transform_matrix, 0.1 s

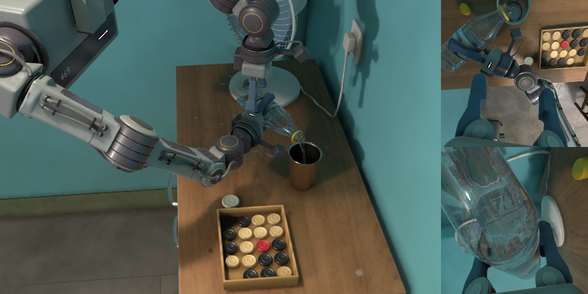R 444 156 132, 25 97 -1, 2 -2 -100, 60. L 445 30 270, 0 0 -100, 4 -100 0, 72. Base. Camera 648 -805 896, -24 70 -67, 95 31 -2
right matrix: 0.968 0.020 0.250 0.444 -0.249 -0.016 0.968 0.156 0.023 -1.000 -0.010 0.132; gripper: 0.060
left matrix: 0.999 0.044 0.002 0.445 0.044 -0.999 0.002 0.030 0.002 -0.002 -1.000 0.270; gripper: 0.072
base: 0.000 0.000 0.000

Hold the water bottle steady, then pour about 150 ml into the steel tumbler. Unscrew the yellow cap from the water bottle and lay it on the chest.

right matrix: 0.968 0.019 0.250 0.444 -0.250 -0.016 0.968 0.156 0.022 -1.000 -0.011 0.134; gripper: 0.055
